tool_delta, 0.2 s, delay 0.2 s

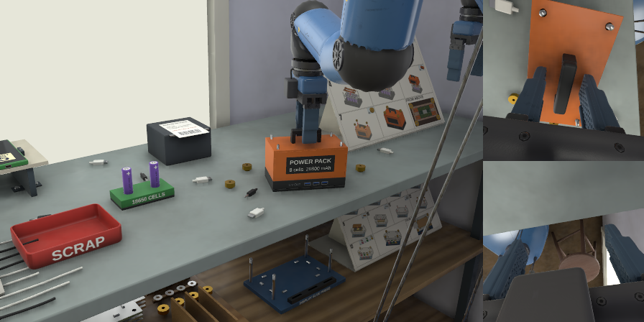R 541 228 1189, 0 100 0, 80 0 60, 94. L 132 309 966, 0 100 0, 15 0 -99, 41. Base. Camera 417, 0 36 93, 100 0 0

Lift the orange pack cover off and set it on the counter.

R500500500 L500500500500500500467 B500500500
